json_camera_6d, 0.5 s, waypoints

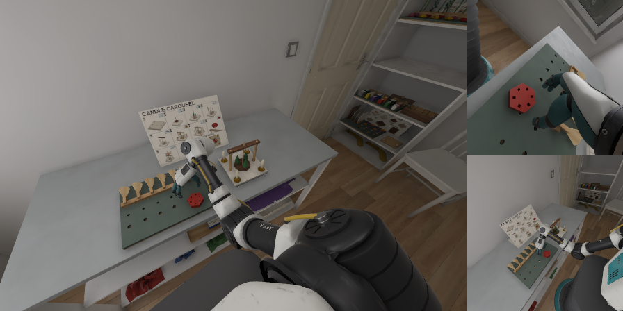R -198 153 708, -2 69 72, -83 40 -40, 72, tips 15 3 124, 24 90 126, 6 90 126, -10 40 66, -21 39 59. Base. Head -36 45. Camera 683, 2 -69 -72
{"arm": {"position": [-0.198, 0.153, 0.708], "rotation": [0.564, 0.603, -0.564, -0.826, 0.398, -0.400], "gripper": 0.072, "thumb": [0.015, 0.003, 0.124], "index": [0.024, 0.090, 0.126], "middle": [0.006, 0.090, 0.126], "ring": [-0.010, 0.040, 0.066], "little": [-0.021, 0.039, 0.059]}, "base": [0.000, 0.000, 0.000], "head": [-0.626, 0.779]}

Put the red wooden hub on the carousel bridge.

{"arm": {"position": [-0.191, 0.162, 0.708], "rotation": [0.592, 0.588, -0.550, -0.805, 0.418, -0.420], "gripper": 0.072, "thumb": [0.015, 0.003, 0.125], "index": [0.024, 0.090, 0.126], "middle": [0.006, 0.090, 0.126], "ring": [-0.010, 0.040, 0.066], "little": [-0.021, 0.039, 0.059]}, "base": [0.000, 0.000, 0.000], "head": [-0.625, 0.778]}
